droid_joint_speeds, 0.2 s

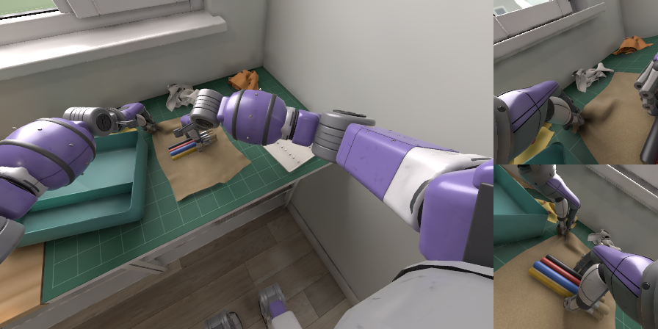R joints 79 24 -68 83 34 -60 47, 600 -32 16, -2 8 -100, 98 21 0, 56, tips 15 13 125, 21 84 126, 4 84 125, -13 83 122. L joints 88 22 -72 51 67 -29 10, 714 88 27, 14 -23 -96, -93 30 -21, 0, tips 20 -42 126, 22 -54 127, 6 -41 122, -13 -47 122. Torso joints 429. Base. Head -23 56. Camera 152 -28 498, 51 -22 -83, -40 -92 0

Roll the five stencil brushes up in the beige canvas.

[0.01, -0.01, 0.00, -0.02, 0.01, 0.01, -0.01, 0.58, -0.003, -0.058, 0.008, -0.001, 0.024, 0.002, 0.000, 0.005, 0.002, 0.000, -0.013, -0.003, 0.00, 0.00, 0.00, 0.00, 0.00, 0.00, 0.00, 1.00, 0.000, 0.000, 0.000, 0.000, 0.000, 0.000, 0.000, 0.000, 0.000, 0.000, 0.000, 0.000, 0.000, 0.000, 0.000, 0.00, 0.00, 0.00]
